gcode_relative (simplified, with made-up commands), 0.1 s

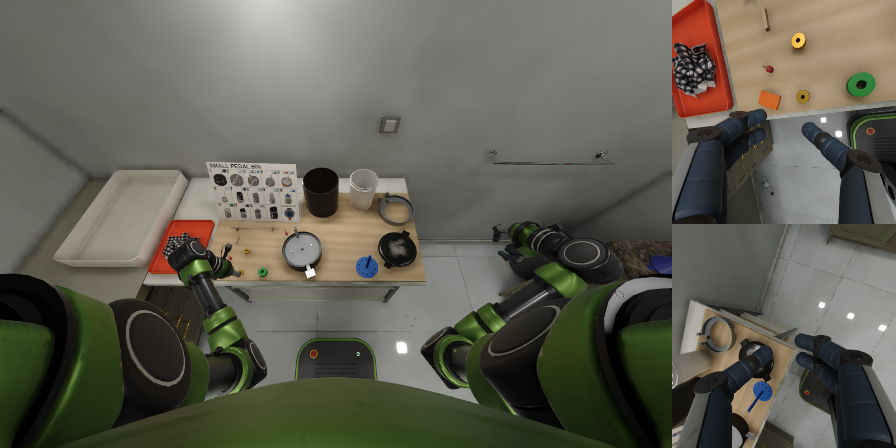R 404 -498 1216, 31 -15 -94, -87 -45 -22, 24, tips 0 -21 145, 12 20 146, -12 20 146. L 411 427 990, 28 28 -92, -26 -90 -35, 39, tips 0 28 146, 12 -27 147, -12 -27 146. Base. Head 0 58. Camera 101 -1 1822, 53 0 -85, 0 -100 0

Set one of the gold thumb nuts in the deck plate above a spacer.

T1 G91 G1 X0.0 Y0.0 Z0.0 A0.0 B0.0 C0.0 S24.6
T2 G91 G1 X0.3 Y-2.5 Z-8.9 A-3.3 B2.9 C4.9 S38.6
